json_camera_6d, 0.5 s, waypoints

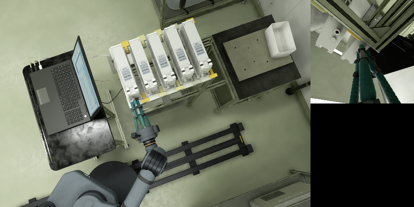R -103 1 1324, -35 -92 15, -12 20 97, 19. Base. Camera 1610, 0 -17 -99
{"arm": {"position": [-0.103, 0.001, 1.324], "rotation": [0.930, -0.322, 0.179, -0.116, 0.204, 0.972], "gripper": 0.019}, "base": [0.000, 0.000, 0.000]}

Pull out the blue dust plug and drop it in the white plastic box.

{"arm": {"position": [-0.083, 0.056, 1.314], "rotation": [0.930, -0.321, 0.176, -0.115, 0.202, 0.973], "gripper": 0.000}, "base": [0.001, -0.001, 0.000]}
